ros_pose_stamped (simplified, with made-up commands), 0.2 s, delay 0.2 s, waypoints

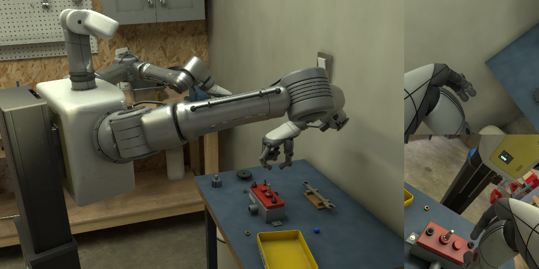R 537 -225 138, -5 4 -100, -91 41 6, 11, tips 16 31 122, 18 70 123, 7 47 80, -11 43 71. L 605 127 182, 0 0 -100, -95 31 0, 67, tips 12 -9 134, 26 -92 136, 6 -93 136, -11 -44 71. Base. Camera -232 -1016 692, 50 78 -37, 83 -55 -4
right_pose: {position: {x: 0.5366, y: -0.2247, z: 0.1382}, orientation: {x: 0.542, y: -0.839, z: -0.031, w: 0.011}}
right_gripper: {position: 0.0113}
right_thumb: {thumb_x: 0.0165, thumb_y: 0.0311, thumb_z: 0.1223}
right_index: {index_x: 0.0180, index_y: 0.0703, index_z: 0.1235}
right_middle: {middle_x: 0.0071, middle_y: 0.0471, middle_z: 0.0798}
right_ring: {ring_x: -0.0107, ring_y: 0.0434, ring_z: 0.0712}
left_pose: {position: {x: 0.6053, y: 0.1269, z: 0.1822}, orientation: {x: 0.587, y: -0.810, z: -0.001, w: 0.001}}
left_gripper: {position: 0.0668}
left_thumb: {thumb_x: 0.0118, thumb_y: -0.0093, thumb_z: 0.1340}
left_index: {index_x: 0.0261, index_y: -0.0919, index_z: 0.1358}
left_middle: {middle_x: 0.0065, middle_y: -0.0927, middle_z: 0.1357}
left_ring: {ring_x: -0.0109, ring_y: -0.0437, ring_z: 0.0711}
base: {forward: 0.0000, left: 0.0000, turn_left: 0.000}

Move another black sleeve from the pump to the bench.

right_pose: {position: {x: 0.4882, y: -0.2707, z: 0.1232}, orientation: {x: 0.781, y: -0.623, z: -0.023, w: 0.030}}
right_gripper: {position: 0.0109}
right_thumb: {thumb_x: 0.0166, thumb_y: 0.0312, thumb_z: 0.1224}
right_index: {index_x: 0.0176, index_y: 0.0685, index_z: 0.1233}
right_middle: {middle_x: 0.0071, middle_y: 0.0472, middle_z: 0.0799}
right_ring: {ring_x: -0.0106, ring_y: 0.0434, ring_z: 0.0711}
left_pose: {position: {x: 0.6055, y: 0.1269, z: 0.1822}, orientation: {x: 0.593, y: -0.806, z: -0.001, w: -0.001}}
left_gripper: {position: 0.0667}
left_thumb: {thumb_x: 0.0123, thumb_y: -0.0090, thumb_z: 0.1340}
left_index: {index_x: 0.0261, index_y: -0.0921, index_z: 0.1358}
left_middle: {middle_x: 0.0065, middle_y: -0.0928, middle_z: 0.1357}
left_ring: {ring_x: -0.0109, ring_y: -0.0439, ring_z: 0.0708}
